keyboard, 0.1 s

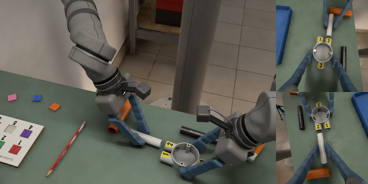R 4 612 438, 40 90 -17, -41 0 -91, 18. L 125 609 369, -46 87 20, 40 0 92, 62. Camera 634, 0 72 69, 100 0 0

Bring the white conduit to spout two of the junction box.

R> d2 f1 s1 x18 L> x10
